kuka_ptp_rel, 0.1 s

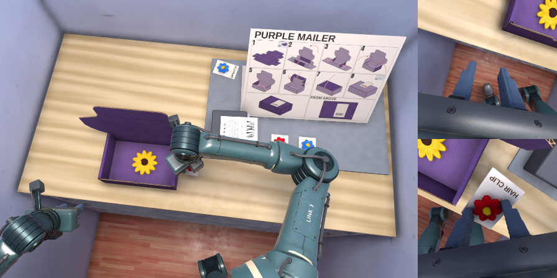R joints 60 48 -62 114 74 -101 46, 413 -201 146, 1 0 -100, 23 -97 0, 43. L joints 54 45 -60 124 57 -91 42, 426 136 149, 30 -16 -94, -44 -90 1, 33. Torso joints 463. Base. Camera 193 -166 1026, 29 -12 -95, -40 -91 -1

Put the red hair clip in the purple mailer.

R: PTP_REL {A1 1.21, A2 -5.08, A3 -1.27, A4 -4.91, A5 -1.31, A6 -0.15, A7 -1.26}
R: GRIP(39.5)
